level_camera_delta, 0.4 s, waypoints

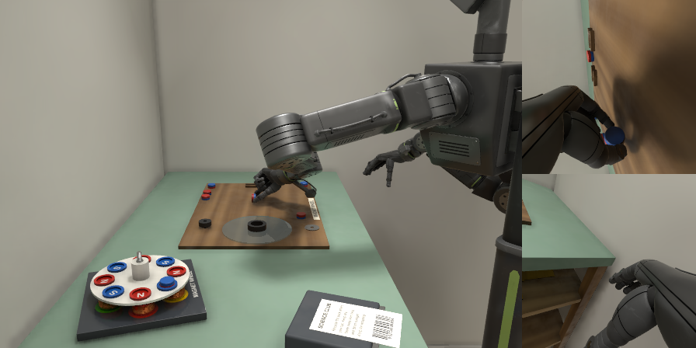R 388 417 1405, -35 93 -3, -58 -20 79, 81, tips 13 -10 103, 18 89 104, 3 90 105, -11 90 102, -24 88 86. L -17 406 1186, -76 65 -7, 10 1 -99, 13, tips 13 -21 105, 12 -56 105, 6 -37 62, -9 -34 56, -18 -33 50. Base. Camera 430, 0 27 96, 100 1 0

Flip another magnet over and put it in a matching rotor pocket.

R500500499 L500491498500500500487t503471488i505530487m500500497r500500497l501500498 B500500500
